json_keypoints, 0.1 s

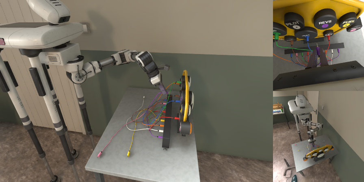R 807 -22 1032, 49 5 -87, 10 -100 0, 11. Base. Camera 843 -855 1517, -20 84 -50, 98 22 -3
{"arm": {"points": [748.1, -27.7, 1136.1, 805.7, -6.8, 1031.8, 808.7, -37.2, 1031.8]}, "base": [0.0, 0.0, 0.000]}

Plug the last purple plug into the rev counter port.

{"arm": {"points": [779.9, -46.2, 1133.0, 839.5, -36.1, 1028.8, 839.7, -56.1, 1028.9]}, "base": [-0.1, 0.0, 0.000]}
